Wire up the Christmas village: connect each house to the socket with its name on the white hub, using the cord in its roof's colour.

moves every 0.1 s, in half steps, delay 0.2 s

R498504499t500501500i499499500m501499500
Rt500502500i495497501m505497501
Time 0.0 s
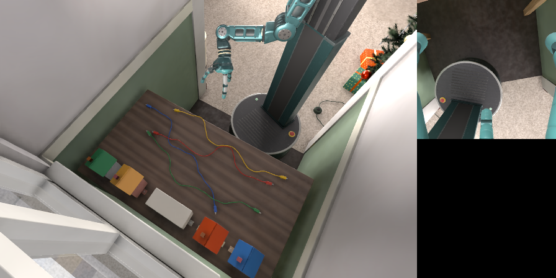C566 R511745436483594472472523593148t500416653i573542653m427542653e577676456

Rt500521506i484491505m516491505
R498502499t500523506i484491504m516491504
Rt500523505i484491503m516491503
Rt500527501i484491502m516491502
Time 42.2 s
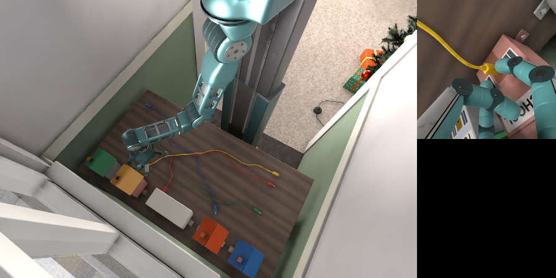C566 R423757331475588459455452425032t500530607i519511653m481511653e491695365

R504498576499536502500
R498504574500538500500
R498502574500540500500
R500502576500540500500
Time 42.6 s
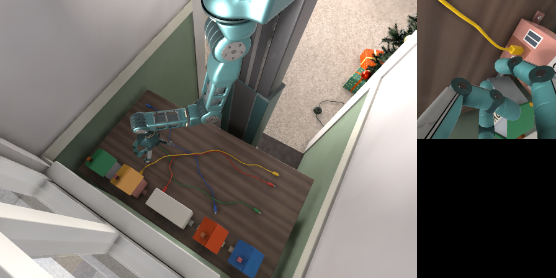C566 R426753346465586462442449437032t500530607i519511653m481511653e500697370

R500500576500540500500
R498500574500538500500
R498502574502538501500
R499502573503538500500
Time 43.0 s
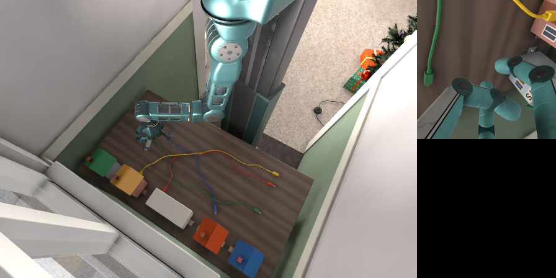C566 R425753361456586473427448455032t500530607i519511653m481511653e503697373

R499502573501540498500
R496502573500540500500
R496504573500538500500
R496504573501538498500
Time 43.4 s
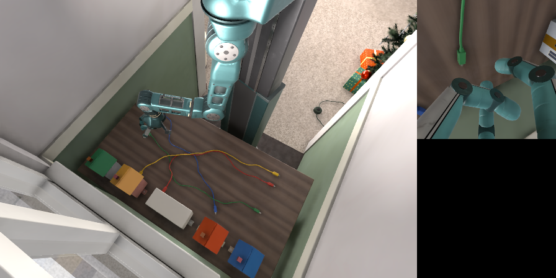C566 R425753377451586486417449476032t500530607i519511653m481511653e504697374

R496506573501538498500
R495508575501540498500
R495508575500540497500
R494510574499538494500
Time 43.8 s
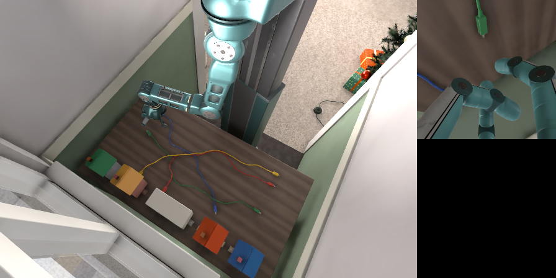C566 R424753392449586500414449500032t500530607i519511653m481511653e502697376

R495512572501538493500
R494516569499536492500
R495518565497534490500
R496520550498526493500
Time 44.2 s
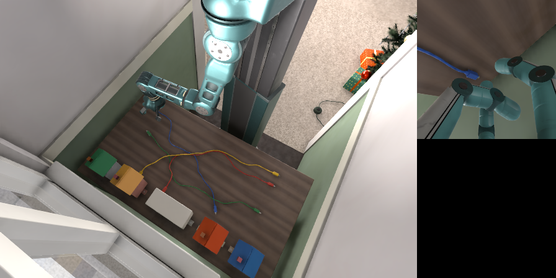C566 R423755408454588513415452523032t500530607i519511653m481511653e496696379

R497520536499518494500
R499514517498510496500
hold
hold
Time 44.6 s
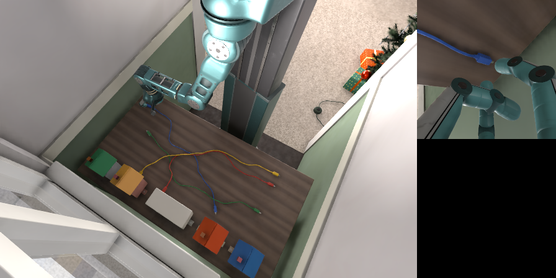C566 R422758419461590519419457540032t500530607i519511653m481511653e489694385

hold
hold
hold
R497516500500502500500
R496530499
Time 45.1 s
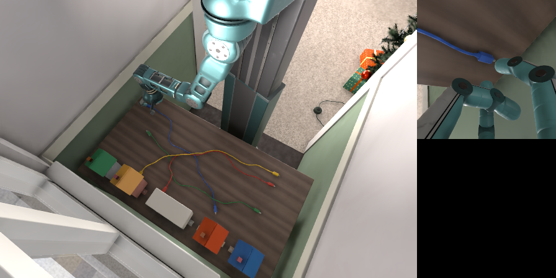C566 R422759419463591519420458542032t500530607i519511653m481511653e488693385

R496536499500502500500
R498534499500502500500
R500528500
R500520500
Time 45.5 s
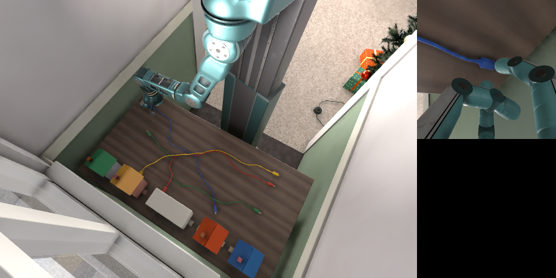C566 R422763419463591520420458543032t500530607i519511653m481511653e487693386

R499512502
hold
hold
hold
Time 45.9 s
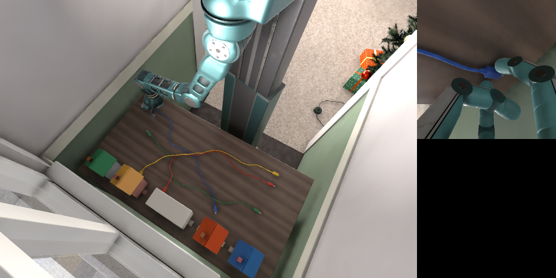C566 R422768419463591520420458543032t500530607i519511653m481511653e486693386

Ri493496501m507496501
hold
Ri493496500m507496500
Ri494497499m506496499
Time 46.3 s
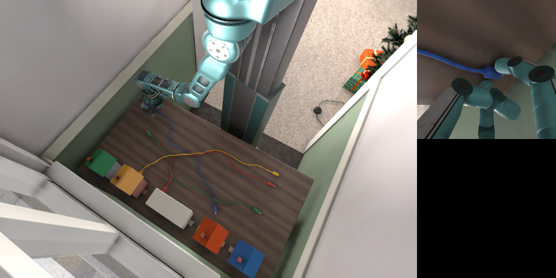C566 R421768420463591520420458543031t500530607i518510653m482510653e486693386

Ri493496498m507496498
Ri489494496m510494496
Ri488493495m512493495
Ri487492493m513493494
Ri486492492m514492492
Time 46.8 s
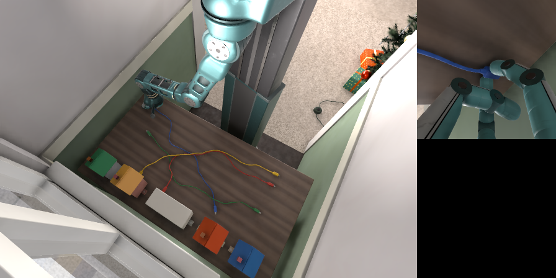C566 R421767420463591520420458543022t500530607i512507654m488507654e486693386

hold
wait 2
R502480497
R506458489502496501500
R515448464504484505500
